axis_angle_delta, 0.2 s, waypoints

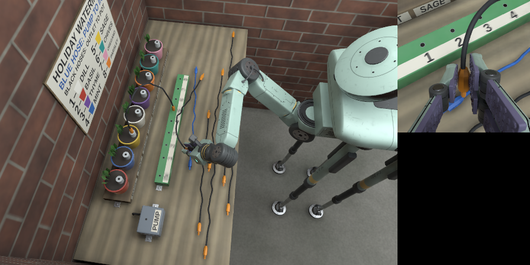R 709 183 103, 58 -34 -74, -50 -86 0, 14. Base. Camera 601 621 1131, 6 -45 -89, -99 -13 0

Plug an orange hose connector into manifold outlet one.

position: 1.0 1.3 0.3; rotation: -0.39 -0.73 0.56 9.2; gripper: 0.0
base: 0.0 0.0 0.0
